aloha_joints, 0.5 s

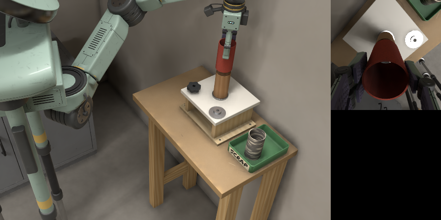R joints -49 119 74 73 -115 -112 -7, 744 61 1094, -1 0 -100, -44 -90 0, 53. Torso joints 590. Base. Camera 253 -955 1897, 20 69 -70, 97 -26 2
[-0.864, 2.078, 1.287, 1.279, -2.015, -1.959, -0.121, 0.45, 0.590, 0.000, 0.000, 0.000]

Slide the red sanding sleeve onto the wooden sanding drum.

[-0.879, 2.064, 1.294, 1.315, -2.010, -1.931, -0.133, 0.43, 0.589, 0.000, 0.000, 0.000]
